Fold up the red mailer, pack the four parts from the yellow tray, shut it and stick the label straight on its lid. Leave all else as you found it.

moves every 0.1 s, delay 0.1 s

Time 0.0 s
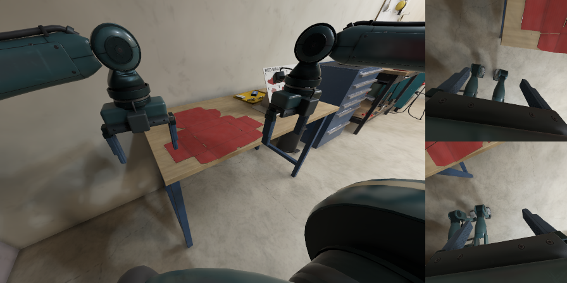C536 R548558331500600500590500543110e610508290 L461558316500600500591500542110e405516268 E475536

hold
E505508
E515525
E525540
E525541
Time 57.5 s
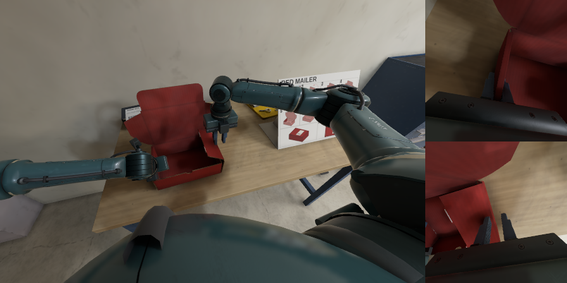C546 R505602346501600501595499531025e578549326 L443620330482583553594500533010e389550270 E481546

R491506498500500501520
R493509498
R495511499500500500516
R496513499
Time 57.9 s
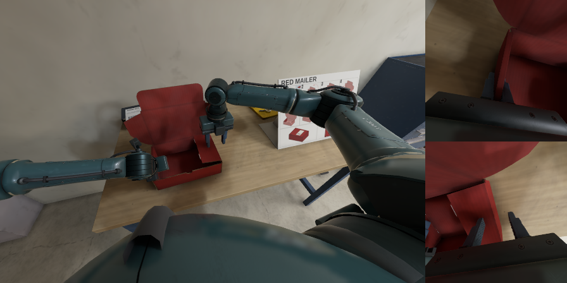C546 R501605345500600501595500531057e575551326 L443620330482583553594500533010e389550270 E481546

R496516500500500500494
R494517500503500501500
R492516501507500502484
R494514503511500503500
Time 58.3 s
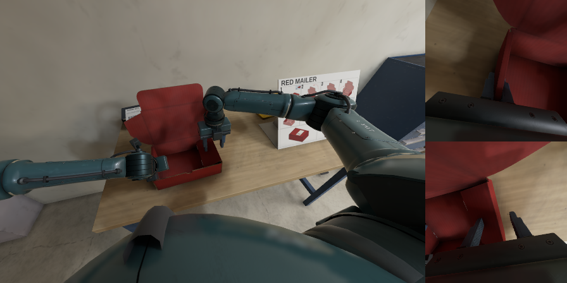C546 R499610344499600502595500531056e573553326 L443620330482583553594500533010e389550270 E481546

R499514506513500503485
R502513508515500504500
R504511510516500504480e513503495
R504508509516500504500e513503495
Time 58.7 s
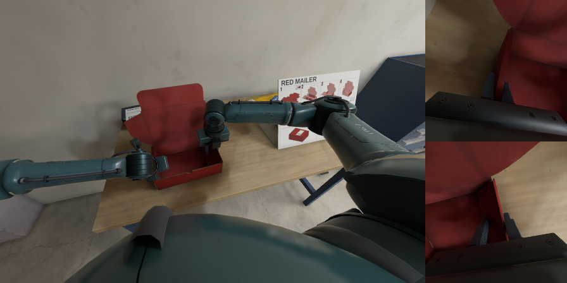C546 R498615346493598520595500531033e576556325 L444620330482583553594500533010e390550270 E481546

R505506510516501504482e513503495
R504506510516501504500
R502506510515501504500
R501506508514501503500
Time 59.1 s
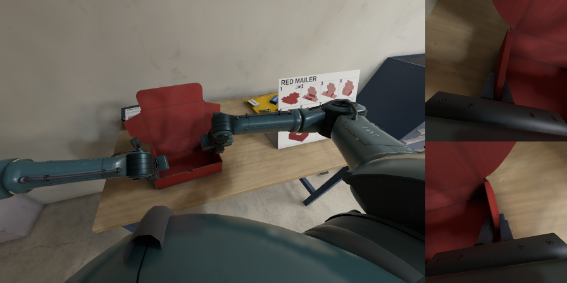C546 R499616348486590541595501532014e581557323 L443620330481583553594500534010e390550270 E481546

R500508508512501502500
R500511506508501501500
R501514505503502499496
R501516503
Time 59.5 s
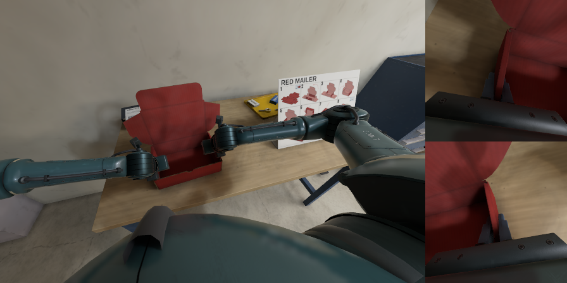C546 R498617350480582554595501533012e583559321 L443620330481583553594500534010e390550270 E481546

R501518502500502498500
R502519502
R502521502
R501523502
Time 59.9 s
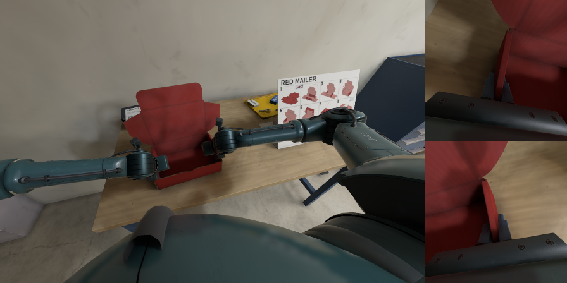C546 R498619351481582554595501532011e583561321 L443620330481583553594500534010e390550271 E481546

R500524502
hold
hold
hold
